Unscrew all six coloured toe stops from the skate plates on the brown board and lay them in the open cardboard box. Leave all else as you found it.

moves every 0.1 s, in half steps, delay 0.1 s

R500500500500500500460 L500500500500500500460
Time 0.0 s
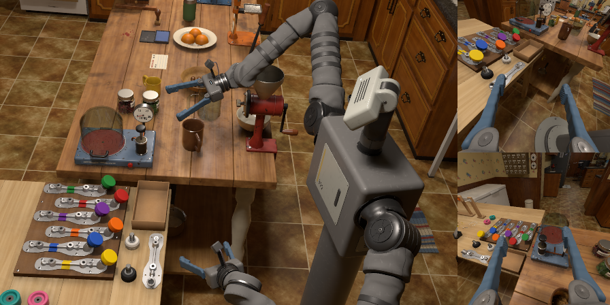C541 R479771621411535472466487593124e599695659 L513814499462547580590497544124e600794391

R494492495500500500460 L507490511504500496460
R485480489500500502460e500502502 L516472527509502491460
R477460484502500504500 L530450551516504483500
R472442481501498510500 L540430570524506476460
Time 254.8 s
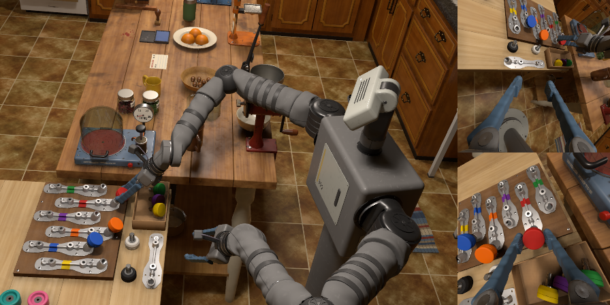C541 R442835572438578500508506600046e525750636 L505809500448570548527460588053e570736396

R500492498582380501500e498458496
R500492498582380501500e497458492
R500492498584380501500e495456488
R500492498578386503500e493456483
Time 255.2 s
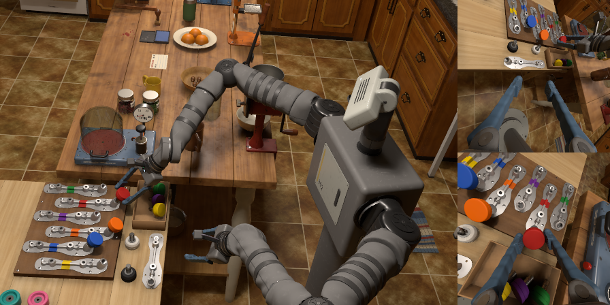C541 R442835572440579495443461573046e525744635 L505809500448570548527460588053e570736396

R500492498556418503500e495466488
Re499480494
R500492498510484501500
hold
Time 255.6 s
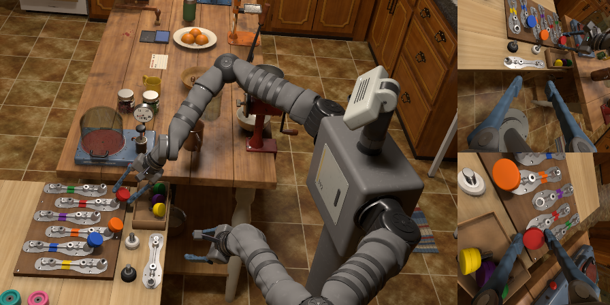C541 R442835572442581493419444519046e524738633 L505809500448570548527460588053e570736396

hold
hold
R500492498498502502510
R500492498492512501500
R500494498470546499500
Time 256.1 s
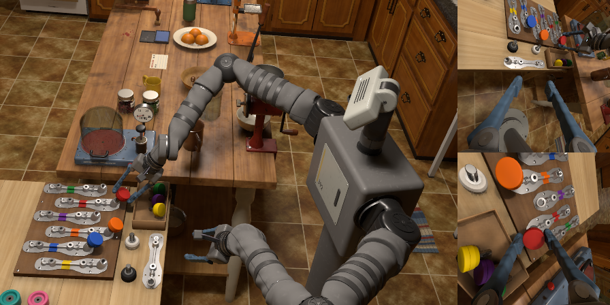C541 R442835572442581493419444516046e524738632 L505809500448570548527460588053e570736396

R500494496444582499500e508544521
R500494498426610497500e510556523
R502506504418622497500e509556517
R499506506416624497500
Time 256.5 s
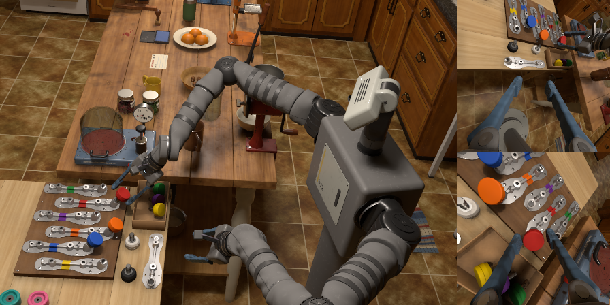C541 R442833571441580495433454558056e525743635 L505809500448570548527460588053e570736396

R500504502416624497500
R500504502416624497500
R500504502414622496500
R500502502414622498500
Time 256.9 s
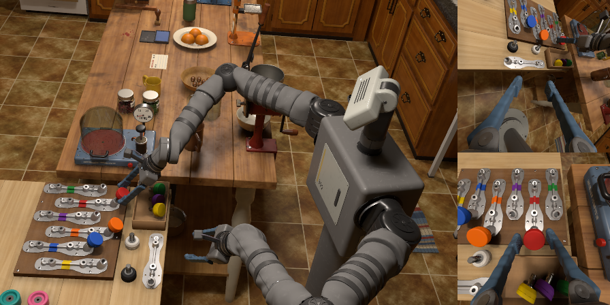C541 R441834572440580499494497600056e525750636 L505809500448570548527460588053e570736396

R500502502414622498500e502522500
R500502502414622498500
R500502500414624498500
R500502500414624498500
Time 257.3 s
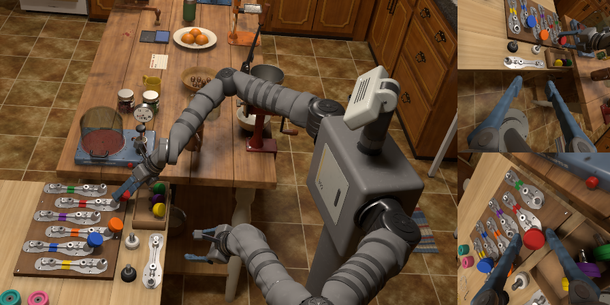C541 R441834572441581501558542570056e526754636 L505809500448570548527460588053e570736396

R500500500416624499500
R500500500416622499500e500518498
R500500500416624499500
R500500500416624499500
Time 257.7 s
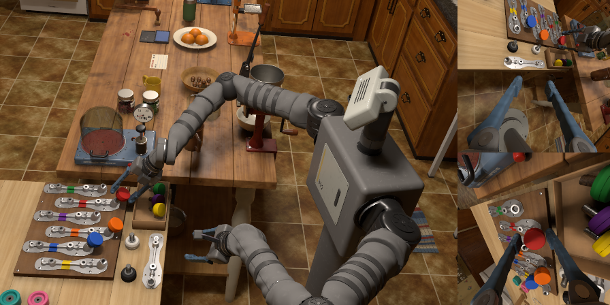C541 R441835572443582502582557489056e526759636 L505809500448570548527460588053e570736396

R500502500416624497500
R500502500416624497500
R502502500416624497500e506514505
R502500498416622497500e507512507
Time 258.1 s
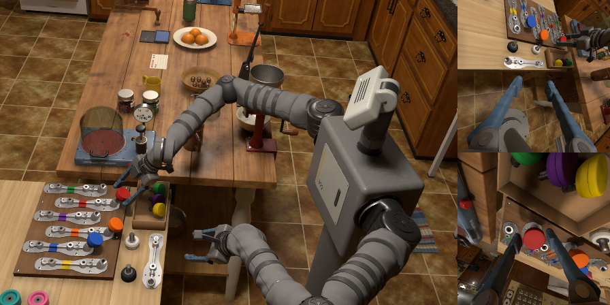C541 R441835572446584502546531417056e527762636 L505809500448570548527460588053e570736396

R502500498418616495500e509512509
R500500500442582497500
R500500500468544497500
R500500500
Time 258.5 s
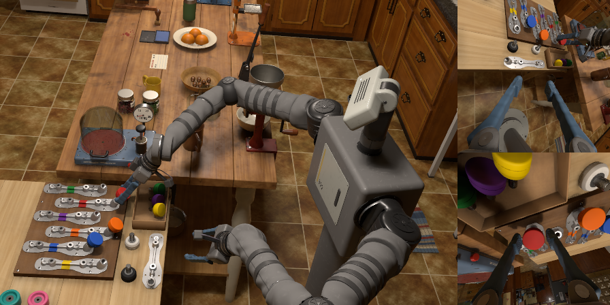C541 R442835572448585498483487402056e528764637 L505809500448570548527460588053e570736396

hold
hold
hold
R500500500502498500481
R500500500504496500500
